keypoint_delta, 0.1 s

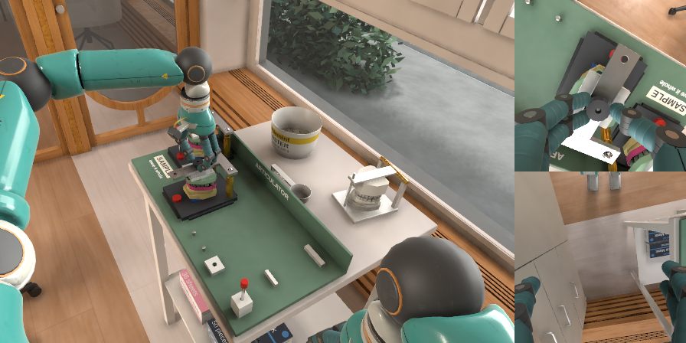R 146 472 161, 0 100 0, -41 0 91, 126, tips 0 -75 146, 12 74 147, -12 74 147. L -100 563 691, 0 100 0, -84 0 54, 19, tips 0 18 146, 12 -18 147, -12 -18 147. Camera 1553, 5 65 76, 100 -7 0

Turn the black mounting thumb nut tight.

R500500500 L500502500513499492487499509t500497500i500502500m500504500
